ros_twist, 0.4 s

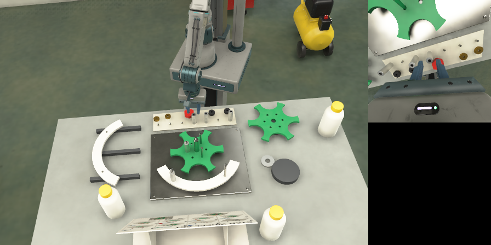R 403 81 83, 0 0 -100, 20 -98 0, 34. Base. Camera 1306 450 1259, -56 -26 -79, -34 94 -7

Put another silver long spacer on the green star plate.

twist: {linear: {x: -0.001, y: 0.001, z: -0.026}, angular: {x: 0.00, y: 0.00, z: 0.00}}
gripper: {position: 0.034}
cmd_vel: {linear: {x: 0.000, y: 0.000}, angular: {z: 0.000}}
